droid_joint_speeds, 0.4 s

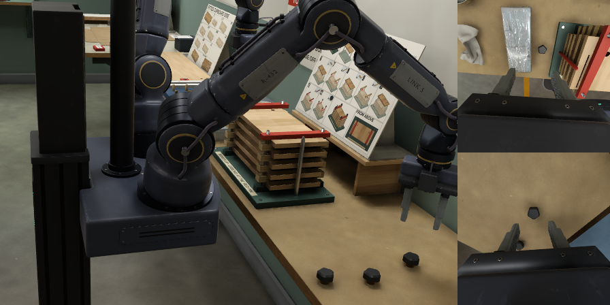R joints 14 36 -2 83 -21 57 -50, 515 -365 110, 0 0 -100, 71 -71 0, 52. L joints 7 10 -13 97 -18 67 -14, 400 391 227, 0 0 -100, 0 -100 0, 66. Torso joints 511. Base. Camera -210 -1165 606, 33 87 -36, 94 -32 8

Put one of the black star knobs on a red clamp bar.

[0.08, 0.25, -0.04, 0.06, -0.04, -0.33, 0.02, 0.59, 0.00, 0.00, 0.00, 0.00, 0.00, 0.00, 0.00, 0.40, 0.000, 0.000, 0.000, 0.000]
